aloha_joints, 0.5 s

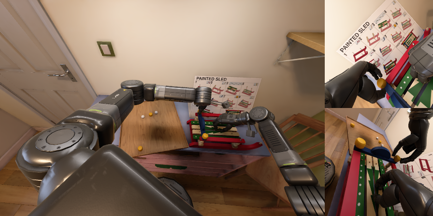R joints 54 16 -51 60 79 -75 -64, 527 -48 79, 1 0 -100, -1 100 0, 16, tips 15 31 125, 24 62 126, 7 63 126, -10 40 66, -22 39 59. L joints 68 28 -79 95 36 -81 77, 537 96 149, 0 -2 -100, -99 -16 0, 32, tips 15 -23 124, 24 -70 125, 6 -70 125, -10 -40 65, -22 -40 58. Torso joints 369. Base. Head 34 49. Camera 54 46 658, 54 37 -75, 57 -82 0
[1.191, 0.496, -1.386, 1.667, 0.620, -1.419, 1.343, 0.33, 0.015, -0.023, 0.124, 0.024, -0.070, 0.125, 0.006, -0.070, 0.125, -0.010, -0.040, 0.065, -0.022, -0.040, 0.058, 0.940, 0.274, -0.883, 1.052, 1.382, -1.302, -1.109, 0.17, 0.015, 0.031, 0.125, 0.024, 0.062, 0.126, 0.007, 0.063, 0.126, -0.010, 0.040, 0.066, -0.022, 0.039, 0.059, 0.369, 0.000, 0.000, 0.000, 0.601, 0.849]

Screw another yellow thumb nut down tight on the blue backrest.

[1.181, 0.290, -1.341, 1.475, 0.562, -1.823, 1.805, 0.33, 0.015, -0.023, 0.124, 0.024, -0.070, 0.125, 0.006, -0.070, 0.125, -0.010, -0.040, 0.065, -0.021, -0.039, 0.060, 0.921, 0.272, -0.883, 1.024, 1.385, -1.289, -1.142, 0.28, 0.013, 0.020, 0.127, 0.023, 0.061, 0.125, 0.007, 0.062, 0.126, -0.010, 0.041, 0.066, -0.021, 0.039, 0.059, 0.367, 0.000, 0.000, 0.000, 0.599, 0.849]
